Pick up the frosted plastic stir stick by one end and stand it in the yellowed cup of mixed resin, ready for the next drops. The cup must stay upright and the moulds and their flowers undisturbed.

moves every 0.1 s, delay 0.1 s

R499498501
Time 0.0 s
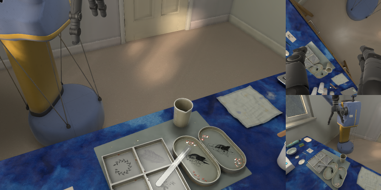C542 R459589434500600500525500597152t500408677i515590678m485590678e349487427

hold
R499499502
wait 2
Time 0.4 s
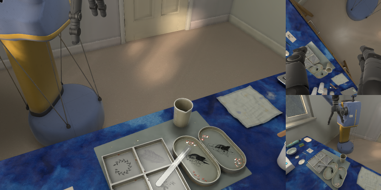C542 R459589434500600500525500597152t500408677i515590678m485590678e349487427

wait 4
R500498501500501500500t500501500i500499500m500499500
R501501498500504500500t500509500i500491500m500491500
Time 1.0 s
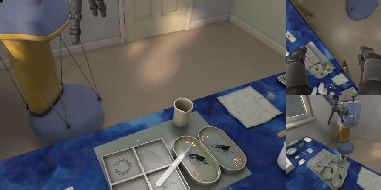C542 R459589434500600500525500597152t500408677i515590678m485590678e349487427

R502504495500508500500t500512500i500488500m500488500
R504508492500513500500t500511499i500489499m500489499
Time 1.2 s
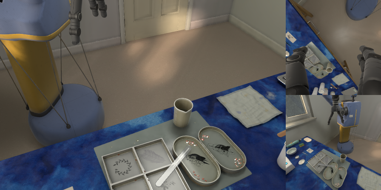C542 R459589433500600500529500596147t500414677i515584679m485584679e350488426

R507510489499517500500t500508499i500490499m500490499
R508511487499518500500t500506500i500489500m500489500e509502497
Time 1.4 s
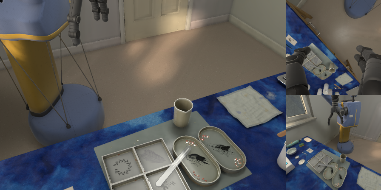C542 R461592431500600500539500592132t500421677i515576678m485576678e352490425

R508511486500518500500t500506500i500488500m500488500e509496503
R508512486500518499500t500506500i500488500m500488500e510500499
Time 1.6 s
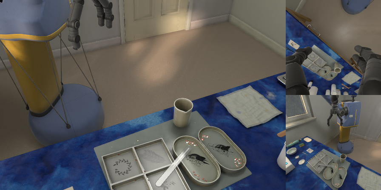C542 R463595427500600500551500586122t500425677i515570678m485570678e354488426

R509513484499519499500t500507500i500488500m500488500e511509492
R510515482499519499500t500508500i500488500m500488500
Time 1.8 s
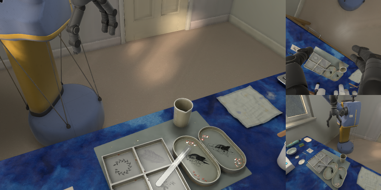C542 R465597424500600500563500578110t500429677i515562678m485562678e356489425

R511516481499518500500t500509500i500488500m500488500
R512516481500518500500t500509500i500488497m500488497
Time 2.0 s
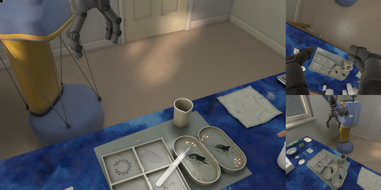C542 R467601419500600500573500568098t500434677i515555678m485555678e359492422

R513516480499518499500t500509500i500488491m500488491
R514517478499518499500t500510500i500487485m500487485
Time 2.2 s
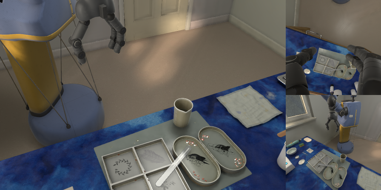C542 R470605415500600501582500558084t500440677i515546676m485546676e363494420

R515518477499519499500t500510500i500488486m500488486
R516520476500519500500t500511495i500489491m500489491
